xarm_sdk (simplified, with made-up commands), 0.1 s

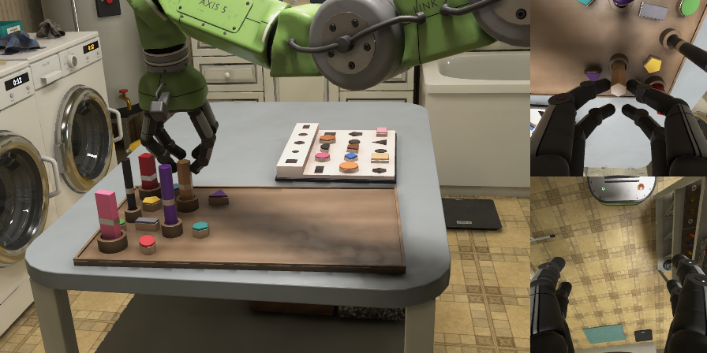R 388 -28 127, 0 0 -100, 0 100 0, 126, tips 18 -74 147, 18 74 147, -18 74 147, -18 -74 147. L 277 665 83, 22 4 -97, -21 98 0, 18, tips 18 16 147, 18 -17 147, -18 -12 147, -18 12 147. Base. Camera -523 235 401, 87 33 -37, 34 -94 -5
right.set_servo_cartesian([387.7, -28.2, 127.1, -179.9, -0.1, 180.0])
right.set_gripper_position(850)
right.move_thumb(18.4, -73.8, 146.7)
right.move_index(18.4, 73.6, 146.7)
right.move_middle(-18.4, 73.6, 146.7)
right.move_ring(-18.4, -73.6, 146.7)
left.set_servo_cartesian([277.4, 664.5, 82.7, -179.9, 13.1, -168.1])
left.set_gripper_position(119)
left.move_thumb(18.4, 16.2, 146.8)
left.move_index(18.4, -17.4, 147.1)
left.move_middle(-18.4, -11.7, 146.6)
left.move_ring(-18.4, 12.2, 146.7)
base.move(0.0, 0.0, 0.0)

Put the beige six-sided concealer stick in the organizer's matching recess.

right.set_servo_cartesian([387.6, -28.1, 127.2, -180.0, -0.1, 180.0])
left.set_servo_cartesian([277.3, 664.5, 82.2, -179.8, 13.1, -168.1])
left.set_gripper_position(0)
left.move_thumb(18.4, 7.9, 143.8)
left.move_index(18.4, -4.1, 142.5)
left.move_middle(-18.4, -1.9, 142.1)
left.move_ring(-18.4, 3.4, 142.2)
base.move(0.0, 0.1, 0.0)
